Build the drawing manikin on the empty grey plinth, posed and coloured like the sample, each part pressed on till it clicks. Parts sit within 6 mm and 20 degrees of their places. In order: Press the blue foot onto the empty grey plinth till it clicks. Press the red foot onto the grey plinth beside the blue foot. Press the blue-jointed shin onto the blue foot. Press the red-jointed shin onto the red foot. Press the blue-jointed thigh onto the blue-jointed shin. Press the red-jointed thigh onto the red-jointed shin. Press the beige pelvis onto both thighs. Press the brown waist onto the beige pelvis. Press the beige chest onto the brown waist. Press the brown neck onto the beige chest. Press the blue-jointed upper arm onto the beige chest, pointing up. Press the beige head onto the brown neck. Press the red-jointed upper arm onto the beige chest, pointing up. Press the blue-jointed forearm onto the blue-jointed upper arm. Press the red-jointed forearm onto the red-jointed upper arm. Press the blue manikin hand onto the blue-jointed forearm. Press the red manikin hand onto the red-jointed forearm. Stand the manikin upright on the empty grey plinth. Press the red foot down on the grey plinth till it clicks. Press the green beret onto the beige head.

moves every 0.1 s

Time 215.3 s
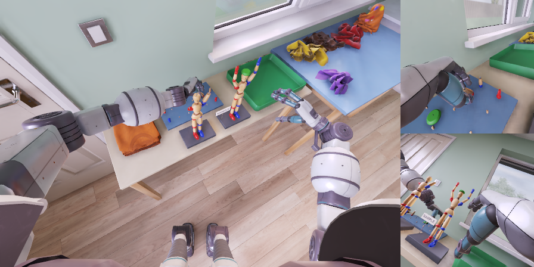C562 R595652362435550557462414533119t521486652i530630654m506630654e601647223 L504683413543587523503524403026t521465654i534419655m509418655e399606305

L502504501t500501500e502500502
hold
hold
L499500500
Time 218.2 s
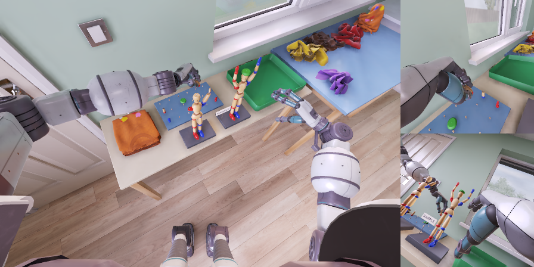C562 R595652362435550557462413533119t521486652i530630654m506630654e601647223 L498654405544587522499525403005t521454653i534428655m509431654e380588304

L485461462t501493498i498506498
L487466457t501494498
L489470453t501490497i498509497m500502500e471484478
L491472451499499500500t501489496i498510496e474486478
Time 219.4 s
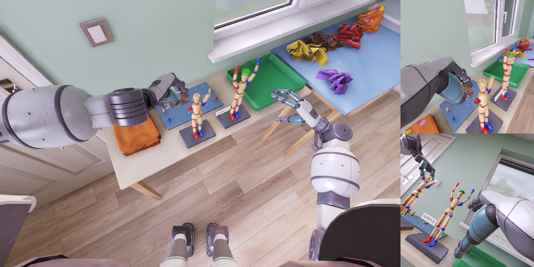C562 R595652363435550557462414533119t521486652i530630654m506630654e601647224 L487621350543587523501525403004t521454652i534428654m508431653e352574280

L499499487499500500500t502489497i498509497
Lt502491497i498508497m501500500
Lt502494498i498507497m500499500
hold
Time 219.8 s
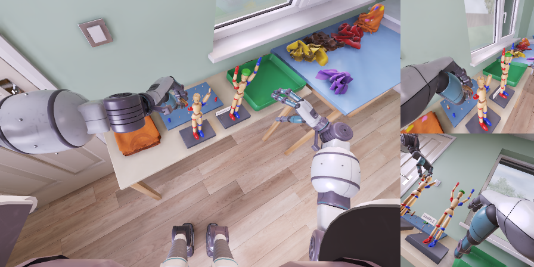C562 R595651362435550557462414533119t521486652i530630654m506630654e601647223 L486620346543587523502525403005t521454652i534428654m509430653e351574278

Lt502493498
Lt502490497i498509497m500501500
Lt502487496i498510496m500503499
Li497511496
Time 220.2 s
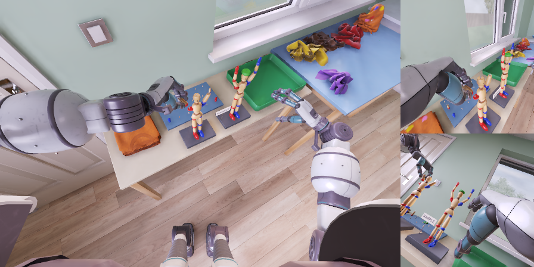C562 R595652362435550557462414533119t521486652i530630654m506630654e601647223 L486621346543587523501524403004t521454652i534428654m508430653e351573279

hold
L501500499t503488496
L502501499501498499500
L504501498501497499500
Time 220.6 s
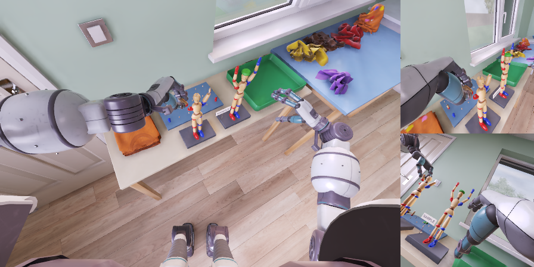C562 R595651362435550557462414533119t521486652i530630654m506630654e601647223 L487621346544587523502525403004t521454652i533428654m508431653e352574279

L505502498501496499500
L506502498501495499500
L506503498502495498500
L505503498502495498500m501502500
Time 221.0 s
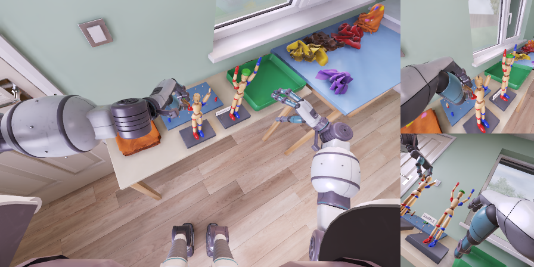C562 R595652362435550557462414533119t521486652i530630654m506630654e601647223 L489621345544586527509526404004t521454652i533428654m508431653e355579280

L504504498501495499500
L503504498
L501503500501498500500
L500503500t502489497m500501500
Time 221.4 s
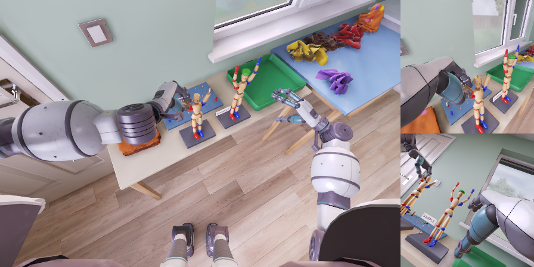C562 R595652362435550557462414533119t521486652i530630654m506630654e601647223 L490623345543585530513527405005t521454652i533428654m509431654e357582281

L500504500
L500503500t502490497
L500503500t502491497i498510497
L500503500i498509497m501500500
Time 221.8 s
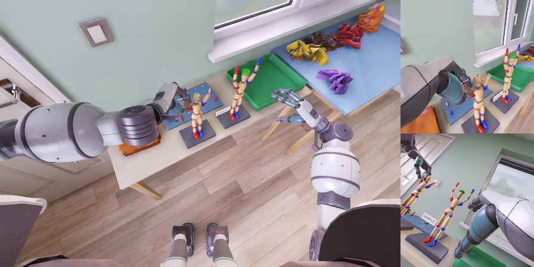C562 R595652362435550557462414533119t521486652i530630654m506630654e601647223 L490624345543585531514528405005t521454653i533428654m509431654e357583280

L500505500t502492498m500499500
L500505500i499508497
L500505500t502493498
L500504500
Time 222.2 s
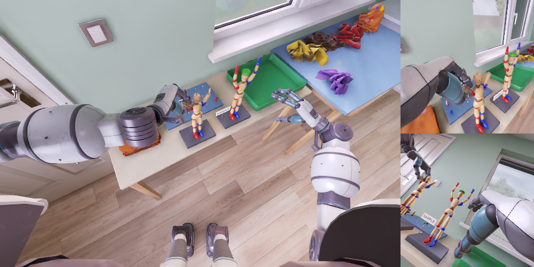C562 R595651362435550557462414533119t521486652i530630654m506630654e601647223 L490626345543585531514528405005t521454653i534428654m508430654e357584280

Li498508497
Lt502490497i497509497m500501500
Lt503488496i497511496m500503499
Lt503486496
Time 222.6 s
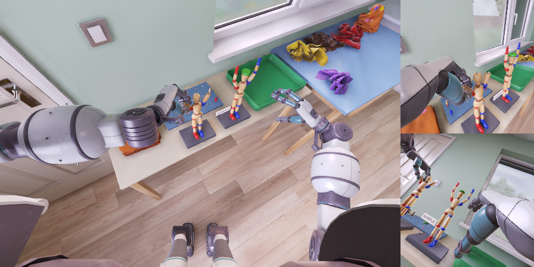C562 R595652362435550557462414533119t521486652i530630654m506630654e601647224 L490626345543585531514528405005t521454652i534428654m508430654e357584280

Lt503482494i497514495m500505498
hold
L500503500t504481493i497515494m500506498
L500505500i497516494
L500507500e500499501
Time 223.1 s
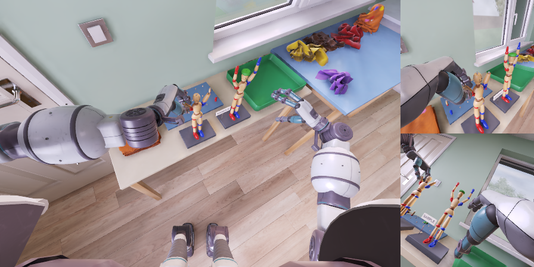C562 R595652362435550557462414533119t521486652i530630654m506630654e601647224 L490626345543584532514528405004t521453652i534428654m509431654e357585280

L500509500
L499510500
L499512500
L500510501
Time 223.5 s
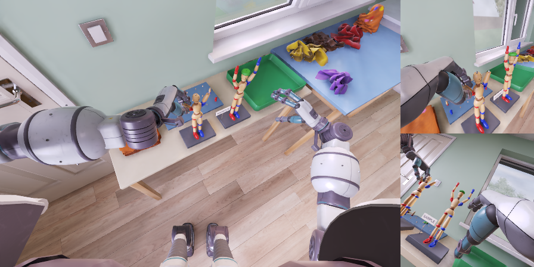C562 R595652363435550557462414533119t521486652i530630654m506630654e601647224 L490627345544584532514529405003t521453652i534428654m509431654e357584280

L501507502t502480493i497512496m500508496
L502505502
L502502502
L502501501
